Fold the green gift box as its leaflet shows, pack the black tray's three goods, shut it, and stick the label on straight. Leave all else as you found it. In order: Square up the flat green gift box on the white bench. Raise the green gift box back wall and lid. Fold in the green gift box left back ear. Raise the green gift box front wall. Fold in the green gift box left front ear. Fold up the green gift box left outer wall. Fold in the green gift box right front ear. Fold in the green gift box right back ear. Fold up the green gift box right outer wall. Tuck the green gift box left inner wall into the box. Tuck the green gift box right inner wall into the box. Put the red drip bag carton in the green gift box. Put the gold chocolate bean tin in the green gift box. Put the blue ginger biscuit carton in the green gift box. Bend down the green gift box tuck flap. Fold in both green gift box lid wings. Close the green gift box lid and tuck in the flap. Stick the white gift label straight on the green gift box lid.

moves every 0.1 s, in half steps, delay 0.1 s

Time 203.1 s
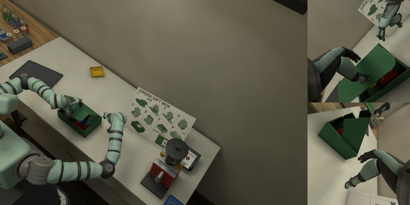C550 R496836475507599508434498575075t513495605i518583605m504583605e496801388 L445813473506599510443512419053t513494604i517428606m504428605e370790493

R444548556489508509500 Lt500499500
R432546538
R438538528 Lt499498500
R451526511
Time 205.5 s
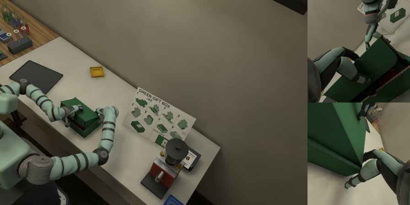C550 R478849485500600500438500579075t513495605i518583605m504583605e489807396 L445832476518595526445532423056t513496604i517428605m504427605e364802492

L493518494489500507500t500491500m500504500
L493514494477500516500t500493500
L491510489468500522500m500503500
L487508486463500527500
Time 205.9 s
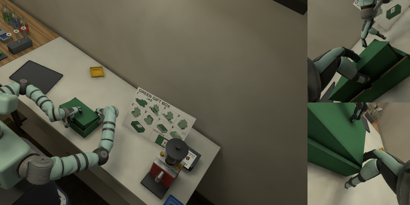C550 R478849486500600500438500579075t513495605i518583605m504583605e489807396 L443836474510599514443517420056t513495604i517427605m504425605e364802492

L487510486465500525500t500491500
L489510486471500521500t500491500i500505500m500506500
R497496497 L491510487480500513500t500492500i500507500
L494510492488500507500t500506500i501499500m500499500
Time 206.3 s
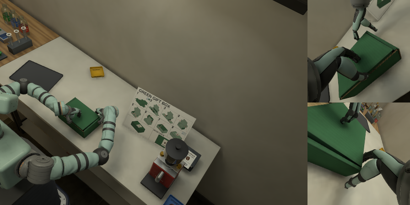C550 R478849486500600500438500579075t513495605i518583605m504583605e489807396 L441839471495600493442491419042t513485604i517430606m504431605e365801493

L495510496494500505500
L497508497
Li500497500
L498502499
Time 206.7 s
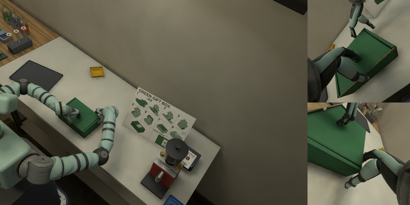C550 R478849485500600500438500579075t513495605i518583605m504583605e489807396 L440840470493599490442488419051t513493604i518429605m504429605e365802492

L498502499i500497500
Ri499500500
Rt500501499i500497500m500497500 Lt500497500i500502500m500503500
Rt500507499i500491500m500492500 L496506499500502500500t500491500i500508500m500508500
R500494500t500510500i500488500m500488500 L495504496t500490500i500505500m500510500
R510476503t500511500i500488500m500488500 L495480496t500495500i500505500m500505500
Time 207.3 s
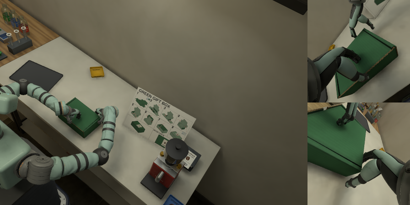C550 R478849486500600500438500579062t513501605i518575605m504576605e489807396 L440840470494599491442489420041t513487605i518431605m504435605e364802492

R520452502t500512500i500488500m499488500 L497452503499502502500t500496500i500505500m500504500
R525426493t500511500i500488500m499488500 L498430522499518504500i500505500
R525410478504502501500t500510500i500493500m500493500 L496428541499536504500t500501500i500501500m499500500
R519408451515504506500t500509500i500495500m500495500 L492450556499552504500t500491498i500506499m500503499
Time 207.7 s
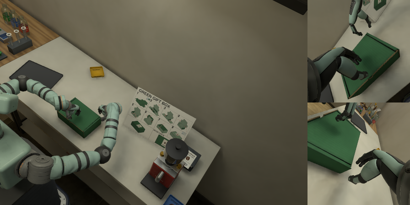C550 R484835484500600501439499579035t513514605i518561605m503562605e493800395 L440828475490599491431487429033t513484605i518437605m504439605e362795496

R511418426525508514500t500502500i500497500 L489476566498562506500t500499500i500502500m500500501
R503436405536512521500t501513497i500488498m500493499 L492488571498566506500t500492499i500506500m500502500
R496450393541512525500t500502500i500499500m500498500 L492490569500566506500t500503501i500500501m500499501
R494454388545512526500t500512497i500493498m500496499 L490490568500566506500i500499500e490510499
